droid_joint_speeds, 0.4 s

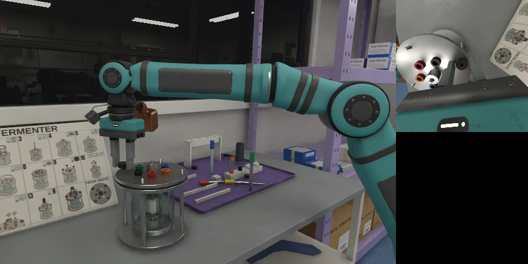R joints -42 25 64 0 91 103, 684 565 992, 0 0 -100, 87 49 0, 34. Base. Camera 18 842 1212, 77 -61 -19, -62 -78 2

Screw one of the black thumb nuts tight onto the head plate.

[0.00, 0.01, -0.02, 0.00, 0.02, -2.01, 0.69, 0.000, 0.000, 0.000]
